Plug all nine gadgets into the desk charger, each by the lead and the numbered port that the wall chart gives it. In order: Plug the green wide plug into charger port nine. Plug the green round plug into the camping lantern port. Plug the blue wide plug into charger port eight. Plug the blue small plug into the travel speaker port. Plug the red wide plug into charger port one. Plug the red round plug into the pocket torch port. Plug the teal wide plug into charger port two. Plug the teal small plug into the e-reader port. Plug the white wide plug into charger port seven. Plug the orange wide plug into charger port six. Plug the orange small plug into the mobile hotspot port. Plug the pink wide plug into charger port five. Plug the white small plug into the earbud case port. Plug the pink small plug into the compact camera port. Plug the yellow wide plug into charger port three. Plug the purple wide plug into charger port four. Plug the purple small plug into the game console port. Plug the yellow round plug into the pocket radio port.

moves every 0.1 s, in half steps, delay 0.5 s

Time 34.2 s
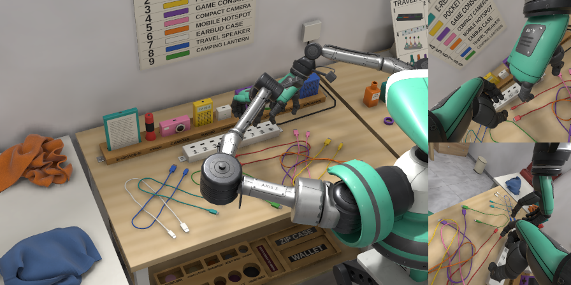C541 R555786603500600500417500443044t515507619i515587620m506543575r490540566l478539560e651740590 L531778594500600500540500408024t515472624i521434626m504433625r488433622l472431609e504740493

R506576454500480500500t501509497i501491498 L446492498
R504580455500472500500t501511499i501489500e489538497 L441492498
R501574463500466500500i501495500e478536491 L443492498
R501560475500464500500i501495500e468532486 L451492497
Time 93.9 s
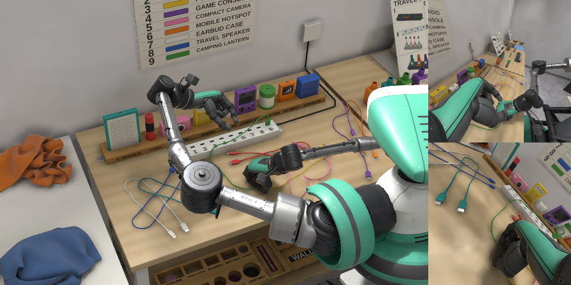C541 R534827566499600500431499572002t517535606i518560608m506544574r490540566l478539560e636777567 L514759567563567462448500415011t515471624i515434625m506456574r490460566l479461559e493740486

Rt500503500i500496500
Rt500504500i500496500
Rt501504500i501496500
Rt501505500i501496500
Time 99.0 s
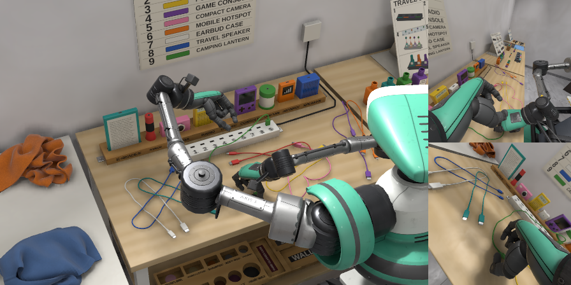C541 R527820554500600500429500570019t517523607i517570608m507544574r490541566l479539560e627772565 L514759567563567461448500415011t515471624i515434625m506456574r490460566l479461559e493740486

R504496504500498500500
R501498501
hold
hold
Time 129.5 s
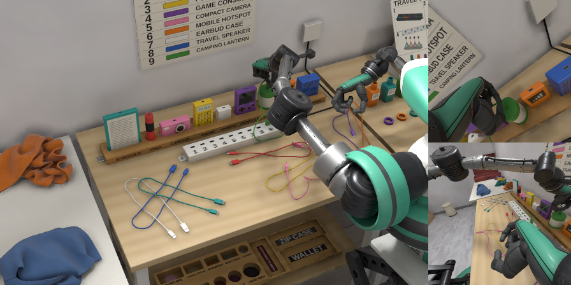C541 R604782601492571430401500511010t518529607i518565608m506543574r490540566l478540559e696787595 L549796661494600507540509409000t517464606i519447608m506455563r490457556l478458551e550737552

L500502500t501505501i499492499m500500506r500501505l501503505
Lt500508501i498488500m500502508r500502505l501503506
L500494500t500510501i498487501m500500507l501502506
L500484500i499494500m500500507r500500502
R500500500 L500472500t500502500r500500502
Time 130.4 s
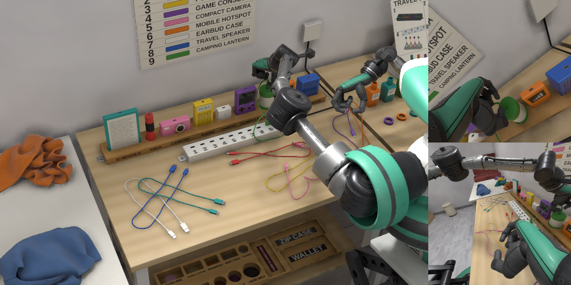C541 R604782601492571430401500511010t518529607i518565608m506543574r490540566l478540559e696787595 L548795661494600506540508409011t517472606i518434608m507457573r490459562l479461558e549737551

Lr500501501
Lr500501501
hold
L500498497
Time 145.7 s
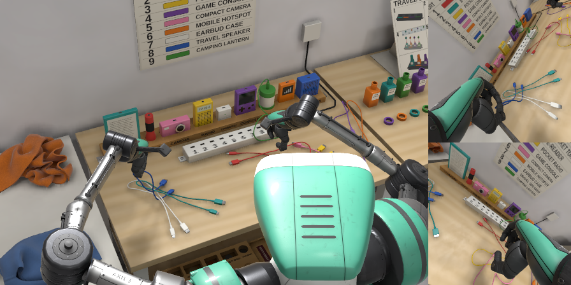C541 R545780566500600500460500592013t517528607i517567608m506544574r490540566l478540559e627769517 L454773535500600500489500401000t517461607i519448608m506455563r490457556l478458551e429728428

L504406507e522464512
L503412503
L500422500
L500442500
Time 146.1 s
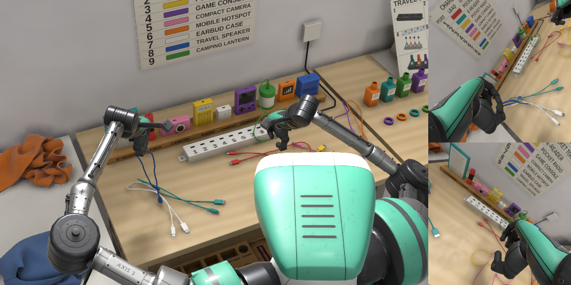C541 R545780566500600500460500592013t517528607i517567608m506544574r490540566l478540559e627769517 L456758539500600500489500401000t517461607i519448608m506455563r490457556l478458551e433723433

L500460500
L500480500
hold
hold
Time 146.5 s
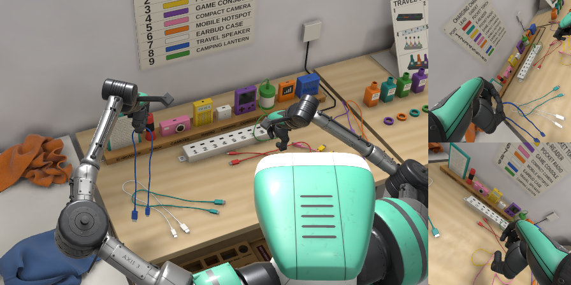C541 R545780566500600500460500592013t517528607i517567608m506544574r490540566l478540559e627769517 L457739540500600500489500401000t517461607i519448608m506455563r490457556l478458551e437716436

hold
hold
hold
hold
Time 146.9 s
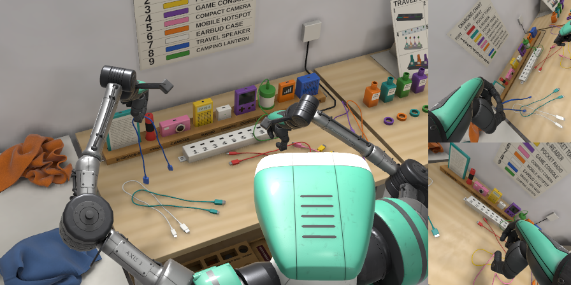C541 R545780566500600500460500592013t517528607i517567608m506544574r490540566l478540559e627769517 L457732540500600500489500401000t517461607i519448608m506455563r490457556l478458551e439713438

hold
hold
hold
hold
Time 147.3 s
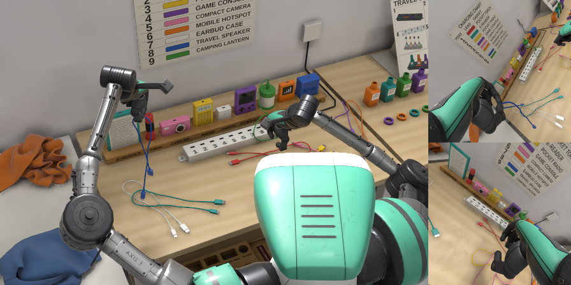C541 R545780566500600500460500592013t517528607i517567608m506544574r490540566l478540559e627769517 L457733540500600500489500401000t517461607i519448608m506455563r490457556l478458551e439713438

hold
hold
hold
hold
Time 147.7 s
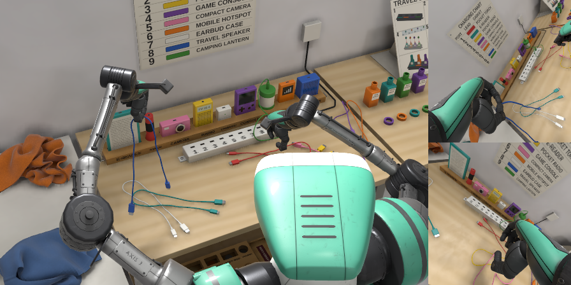C541 R545780566500600500460500592013t517528607i517567608m506544574r490540566l478540559e627769517 L457733540500600500489500401000t517461607i519448608m506455563r490457556l478458551e439713438

hold
hold
hold
hold
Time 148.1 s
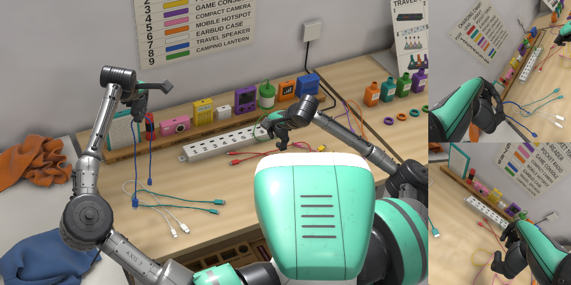C541 R545780566500600500460500592013t517528607i517567608m506544574r490540566l478540559e627769517 L457733540500600500489500401000t517461607i519448608m506455563r490457556l478458551e439713438

hold
hold
hold
hold
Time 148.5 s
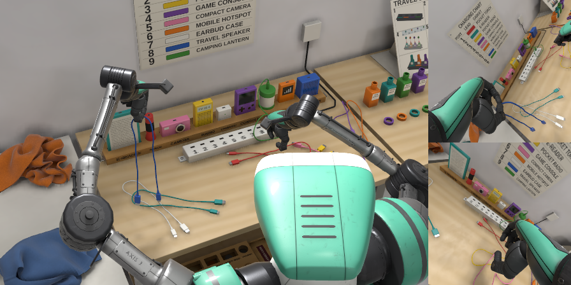C541 R545780566500600500460500592013t517528607i517567608m506544574r490540566l478540559e627769517 L457733540500600500489500401000t517461607i519448608m506455563r490457556l478458551e439713438

hold
hold
hold
hold
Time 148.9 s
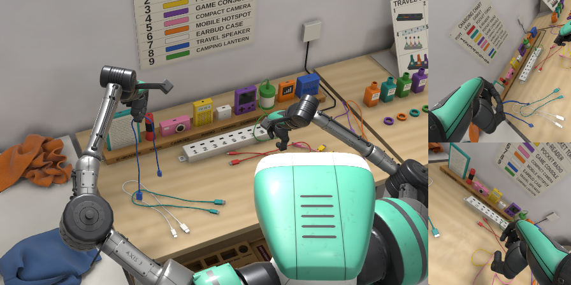C541 R545780566500600500460500592013t517528607i517567608m506544574r490540566l478540559e627769517 L457733540500600500489500401000t517461607i519448608m506455563r490457556l478458551e439713438

hold
hold
hold
hold
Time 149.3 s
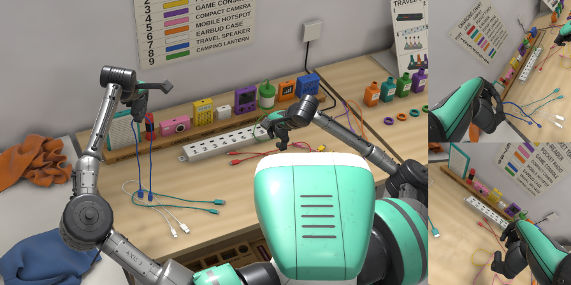C541 R545780566500600500460500592013t517528607i517567608m506544574r490540566l478540559e627769517 L457733540500600500489500401000t517461607i519448608m506455563r490457556l478458551e439713438

hold
hold
hold
hold
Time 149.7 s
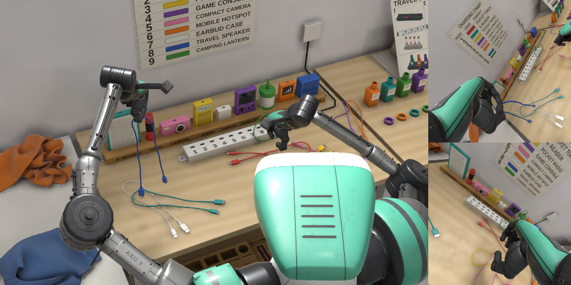C541 R545780566500600500460500592013t517528607i517567608m506544574r490540566l478540559e627769517 L457733540500600500489500401000t517461607i519448608m506455563r490457556l478458551e439713438

hold
hold
hold
hold
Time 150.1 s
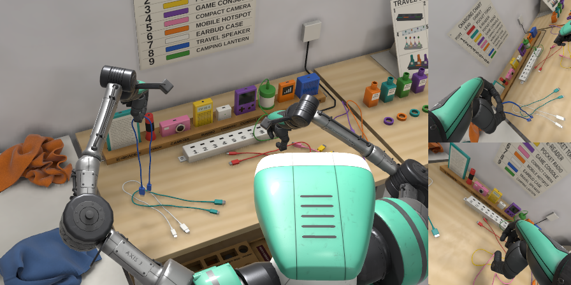C541 R545780566500600500460500592013t517528607i517567608m506544574r490540566l478540559e627769517 L457733540500600500489500401000t517461607i519448608m506455563r490457556l478458551e439713438

hold
B501497500
B504489500
B508477501
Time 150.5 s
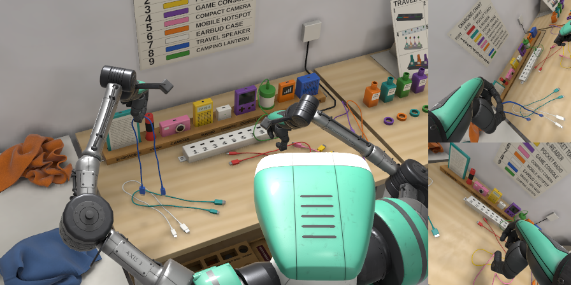C541 R545780566500600500460500592013t517528607i517567608m506544574r490540566l478540559e627769517 L457733540500600500489500401000t517461607i519448608m506455563r490457556l478458551e439713438

L507500504500500500500 B511465501
B515455501
B518446501
R501500501 B521440502
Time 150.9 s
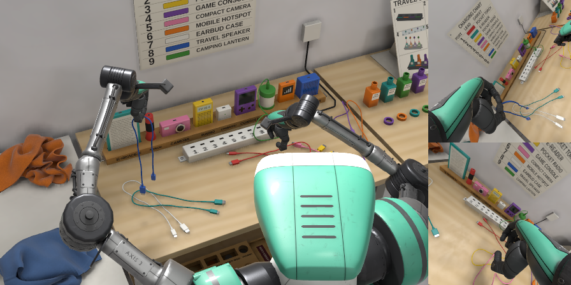C541 R545779566500600500460500592013t517528607i517567608m506544574r490540566l478540559e627769518 L457733540500600500489500401000t517461607i519448608m506455563r490457556l478458551e439713438

B521436502
B522435502
B521436501
B520441501
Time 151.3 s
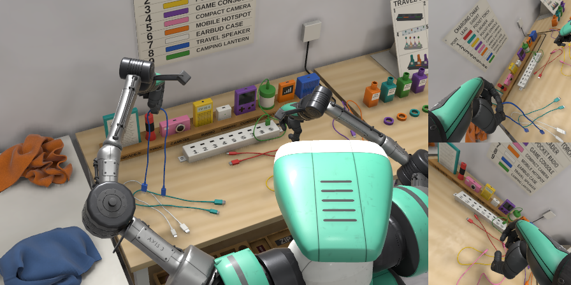C541 R557779577500600500460500592013t517528607i517567608m506544574r490540566l478540559e637769527 L469733551501600500489501401000t517461607i519448608m506455563r490457556l478458551e449714447

L499498499 B517448501
B515457501
B511467501
B507480501
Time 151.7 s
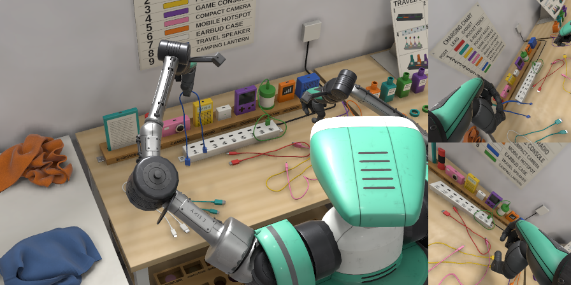C541 R576780595500600500460500592013t517528607i517567608m506544574r490540566l478540559e656769545 L488733569501600500490500401000t517461607i519448608m506455563r490457556l478458551e469714464

hold
hold
hold
hold
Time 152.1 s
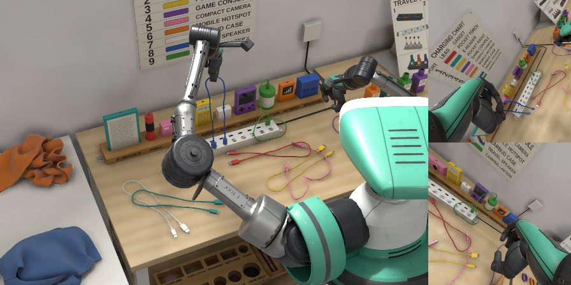C541 R592780610499600500459500591013t517528607i517567608m506544574r490540566l478540559e672769561 L504733583500600500490500400000t517461607i519448608m506455563r490457556l478458551e486714479

hold
hold
hold
hold
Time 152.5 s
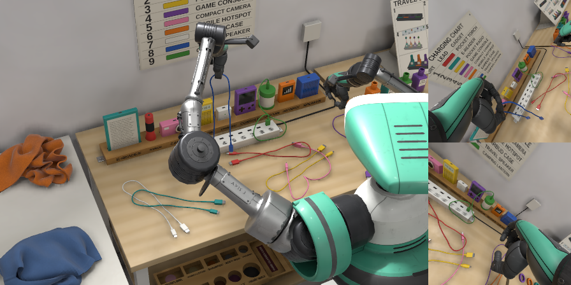C541 R594779612500600500459500591013t517528607i517567608m506544574r490540566l478540559e676769564 L506732585501600500490500400000t517461607i519448608m506455563r490457556l478458551e490713483

hold
hold
hold
hold
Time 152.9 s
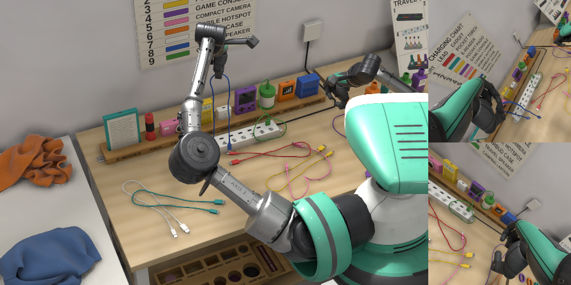C541 R594780612500600500459500591013t517528607i517567608m506544574r490540566l478540559e676769564 L506733585500600500490500400000t517461607i519448608m506455563r490457556l478458551e490714483

L509500489500504500500
L519504477500508500500
L534506460500514500500
L547510445500520500500
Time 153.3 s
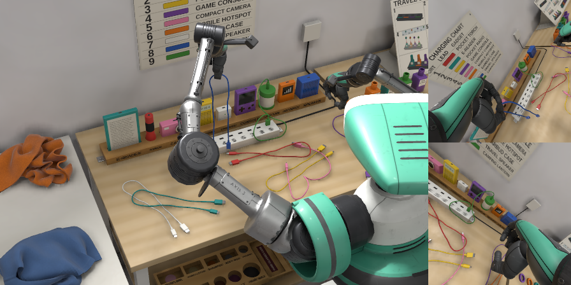C541 R594780612500600500459500591013t517528607i517567608m506544574r490540566l478540559e676769564 L506733585501600500490500400000t517461607i519448608m506455563r490457556l478458551e490714482

L563512430500528500500e478512452
L572516419500532500500e478514450
R501498499 L571522423500530500500e480516455
L565532434497526500500e484518465
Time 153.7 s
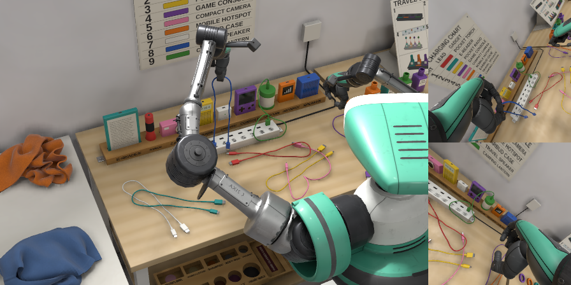C541 R594780612500600500459500591013t517528607i517567608m506544574r490540566l478540559e676769564 L508733582500600500487500401000t517461607i519448608m506455563r490457556l478458551e489714481

L553550457497520500500e487520477
L539566477499514499500e489522488
L527576500499508499500
L522582515
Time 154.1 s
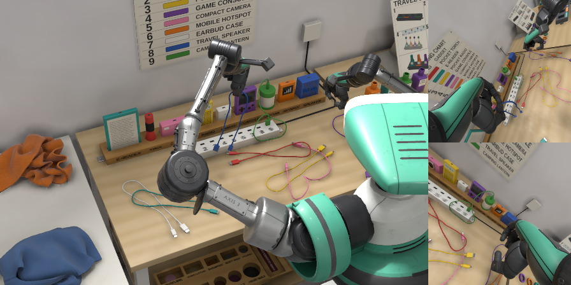C541 R594780612500600500459500591013t517528607i517567608m506544574r490540566l478540559e676769564 L521736568500600501468501405000t517461607i519448608m506455563r490457556l478458551e484717472

R503500500 L524578529
L530570541
L536560548
L540554555e519498559
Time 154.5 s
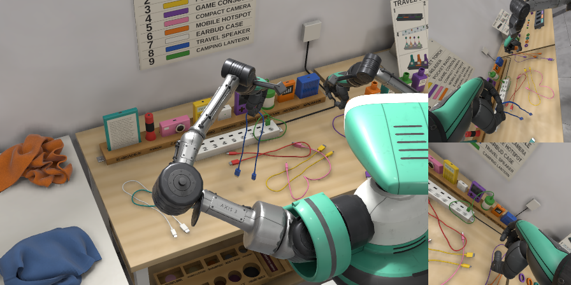C541 R594779612500600500459500591013t517528607i517567608m506544574r490540566l478540559e676769564 L531747560500600501456500410000t517461607i519448608m506455563r490457556l478458551e481721466

L545554560e525498565
L546556564e530502570
L549562567e534506572
L550562568
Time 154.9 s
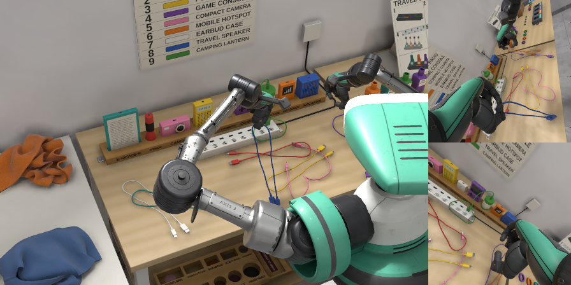C541 R594780612500600500459500591013t517528607i517567608m506544574r490540566l478540559e677769564 L536763567500600499456500410000t517461607i519448608m506455563r490457556l478458551e481724472

L549568567
L546574564
L543582561
R501500499 L542586557e547534560
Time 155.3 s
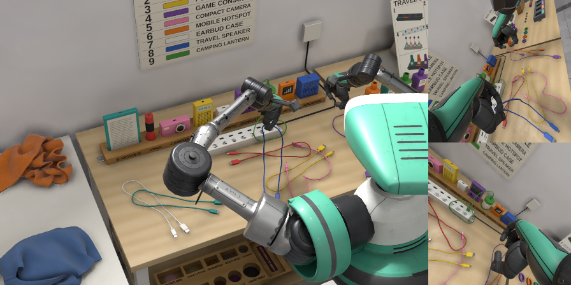C541 R594780612500600500459500591013t517528607i517567608m506544574r490540566l478540559e677769564 L545774579500600499456499410000t517461607i519448608m506455563r490457556l478458551e486724485

L536586551e548534554
L532584544
L526582536
R500498500 L520576530
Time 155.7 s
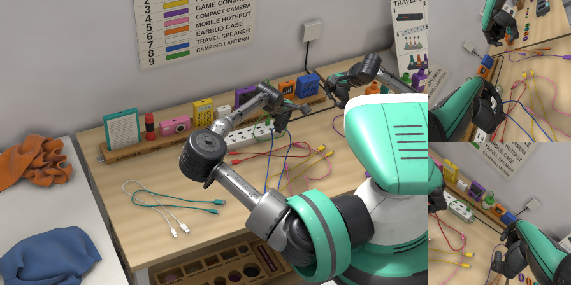C541 R594780612500600500459500591013t517528607i517567608m506544574r490540566l478540559e676769564 L555789592500600499456499410000t517461607i519448608m506455563r490457556l478458551e494728500

L513566523
L511556517
L507540513
L504526507e514510509
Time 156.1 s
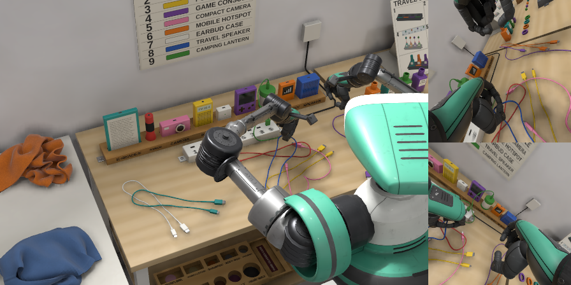C541 R594780612500600500459500591013t517528607i517567608m506544574r490540566l478540559e677769564 L563806602500600499455499410000t517461607i519448608m506455563r490457556l478458551e504736511

L503512503
hold
hold
hold
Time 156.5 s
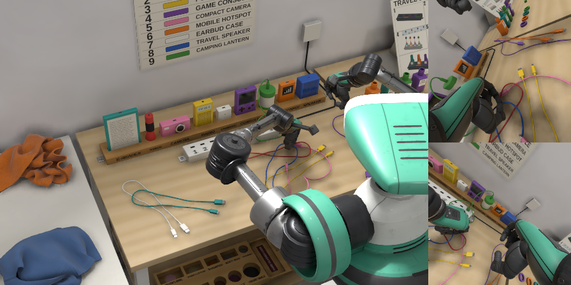C541 R594780612500600500459500591013t517528607i517567608m506544574r490540566l478540559e677769564 L566819607500600500456500410000t517461607i519448608m506455563r490457556l478458551e510745517

Lt501489494i501509495m500500501l500501501
Lt499504505i498494505m500501505r500500503l501502502
Lt497522511i495474511m500501509r500504506l501501505
Lt494532511i495467510m500499507r500503509l501501505
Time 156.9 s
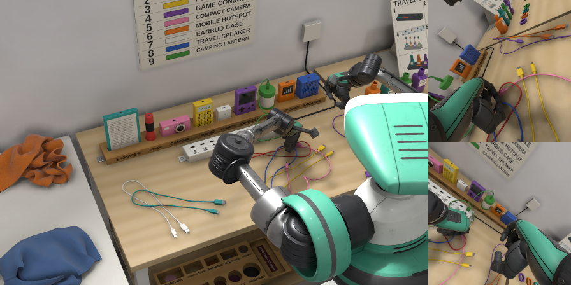C541 R594780612500600500459500591013t517528607i517567608m506544574r490540566l478540559e677769564 L566822607500600500456500410000t517461607i519448608m506455563r490457556l478458551e512747518

Lt498526506i496467505m500500506l500501503
Lt499514502i497478501r500499503l500500502
Lt501505500i499491500r500500501l500500502
Li500502500m500500501r500500501
Li501507501
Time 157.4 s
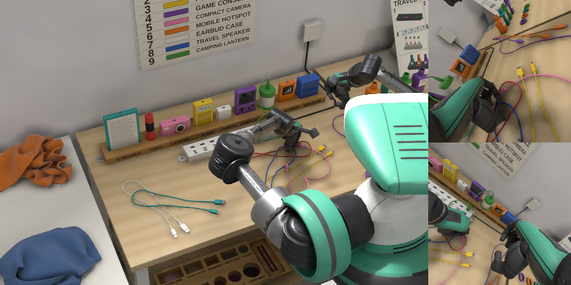C541 R594780612500600500459500591013t517528607i517567608m506544574r490540566l478540559e677769564 L566822607500600500456500410003t517466613i518440614m506456568r490458559l478460553e512747518

Ll500500501
L500498500
L500496500i500501500
L500492500l501501501
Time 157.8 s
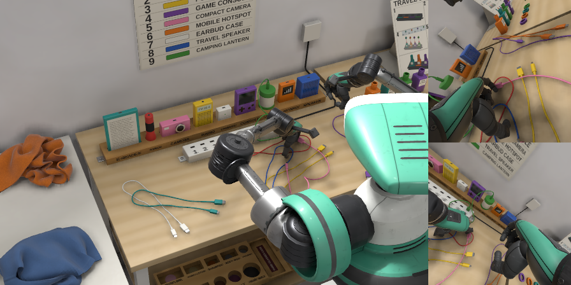C541 R594780612500600500459500591013t517528607i517567608m506544574r490540566l478540559e677769564 L566822607500600500456500410047t514493619i514406620m506456574r490460565l478460557e511747518

L500488500
L500486500
L500484500
L500482500
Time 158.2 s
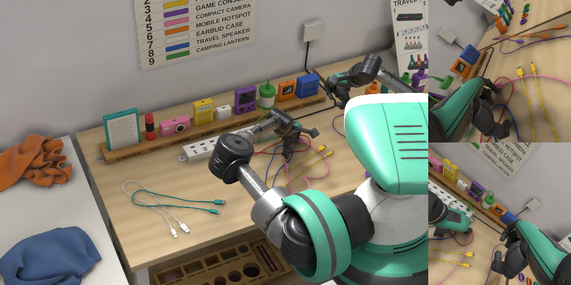C541 R594780612500600500459500591013t517528607i517567608m506544574r490540566l478540559e677769564 L566822607500600500456500410044t515493619i515413621m506456574r490460566l478460559e511747518

L500482500
L500482500
L501480499
L501472499
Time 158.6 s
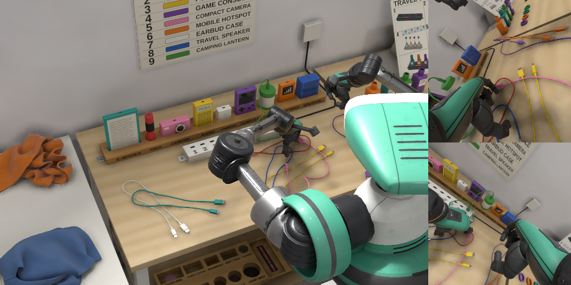C541 R594780612500600500459500591013t517528607i517567608m506544574r490540566l478540559e677769564 L566820608500600500456500410044t515493619i515413621m506456574r490460566l479461560e511746517

L501462499
L499442499
L500420500e495458491
L499406501
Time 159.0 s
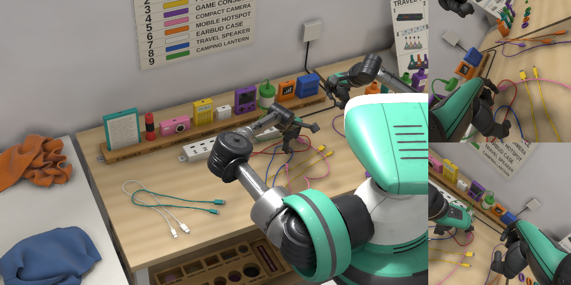C541 R594780612500600500459500591013t517528607i517567608m506544574r490540566l478540559e677769564 L566816608500600500456500410044t515493619i515413621m506456574r490460566l479461560e511744517

L500406500
L500420500
L501442499
L500468500
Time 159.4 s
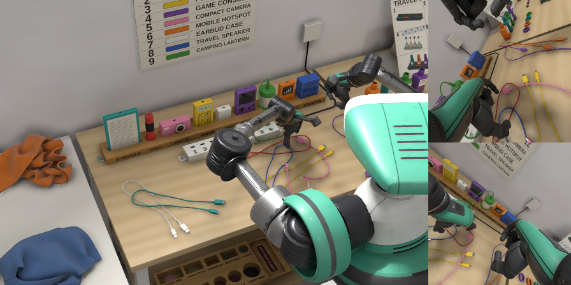C541 R594780612500600500459500591013t517528607i517567608m506544574r490540566l478540559e677769564 L566809607500600500456500410044t515493619i515413621m506456574r490460566l479461560e510741516

L500486500
hold
hold
Li500499500
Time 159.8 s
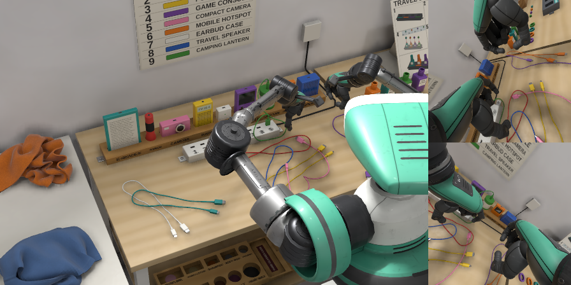C541 R595780612500600500459500591013t517528607i517567608m506544574r490540566l478540559e677769564 L566791608500600500456500410044t515493619i515413621m506456574r490460566l479461560e509733515

Lt501504503i500495503
Lt503511504i500489504
Lt497515504i500486503
Lt500513501i500488500
Lt500508499i501494499
Lt501503499
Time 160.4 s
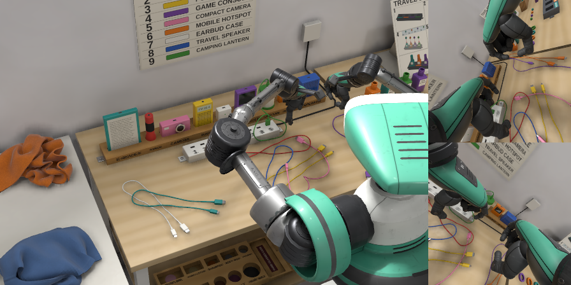C541 R594780612500600500459500591013t517528607i517567608m506544574r490540566l478540559e677769564 L566787607500600500456500410044t515493619i515413621m506456574r490460566l479461560e509732514

hold
hold
hold
Rt501497504i499504506
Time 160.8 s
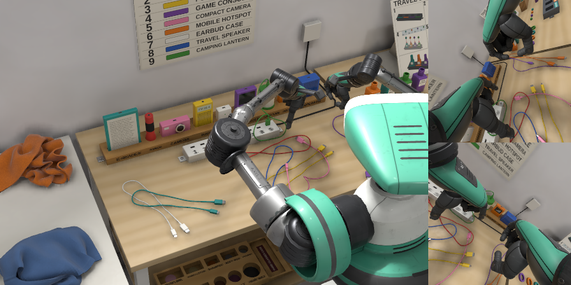C541 R594780612500600500459500591013t517528607i517567608m506544574r490540566l478540559e677769564 L566787607500600500456500410068t514509624i515396624m506456574r490460566l479461560e509732514

Rt501487513i498515515
Rt501475517i497529516
Rt498469512i499531508
Rt499474503
Rt497486498i501508498
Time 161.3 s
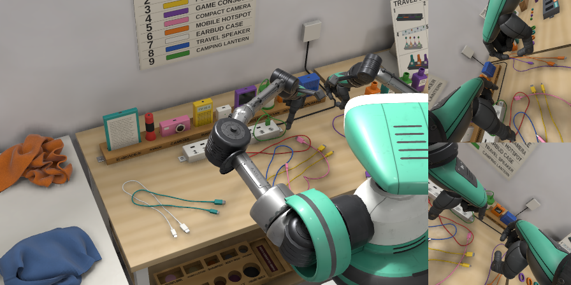C541 R594780612500600500459500591013t517527607i517567608m506544574r490540566l478540559e677769564 L566787607500600500456500410070t515512623i516397625m506456574r490460566l479461560e509732514

Rt499494498
Rt499498499
hold
Rt499506502i500495502 Lt500494502i500502501
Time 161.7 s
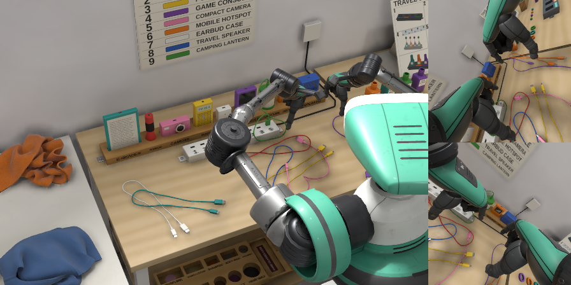C541 R594780612500600500459500591060t517497625i514601625m506544574r490540566l478540559e677769564 L566787607500600500456500410071t515512623i516397625m506456574r490460566l479461560e509732514

R500498497499496501500t500513502i500487502 L499500496500494500500t500487502i500507501
R499496496497494503500t500516501i500483501 L495502488500488500500t500484501i500512501e497480494
R496494490493490507500 L491502478500476500500i500512500
R495492486488486508500t500509500i500491500 L487502471500466500500t500491500i500510500
R492490483484480512500t500511500i500489500 L483508461500456500500t500489500i500510500
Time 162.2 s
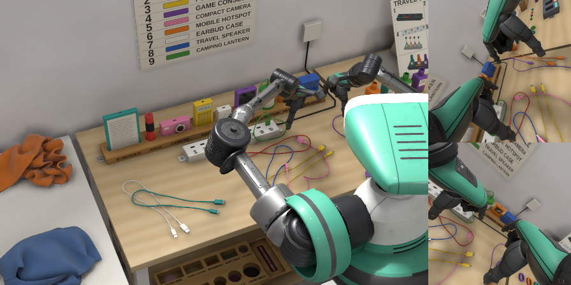C541 R594780612500600500459500591071t515488623i515605624m506544574r490540566l478540559e677769564 L566787607500600500456500410071t515512623i516397624m506456574r490460566l479461560e509732514

R489488480481476515500t500513500i500488500 L480510455500448500500t500487500i500511500
R488488478481474515500t500511500i500488500 L478510452500442500500t500489500i500510500
R490488477481474515500t500509500i500488500 L479508451500442500500t500491500i500511500e502460482
R490488477480474516500t500509500i500495500 L479510451499442501500t500491500e509466489
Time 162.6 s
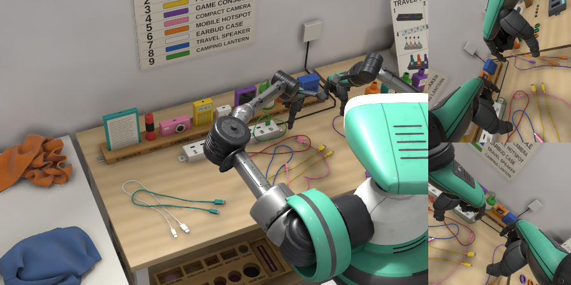C541 R594779611498600497456501590047t515504625i515588625m506544574r490540566l478540559e677769564 L565787606500600500464500407048t515496625i516409626m506456574r490460566l479461560e508728513

R489488480480474516500t500508500i500494500 L479510451497442500500t500498500i500506500e510474493
R489490480480474516500t500502499i500494499 L479512451497440500500t500497500i499504500e511480498
R488490478481476515500t500501500i500498500 L476510451499440501500t500497499i500505499e513482499
R487490477481476515500t500502499i500498499 L478510450499442501500t500499500i500502500e515484502
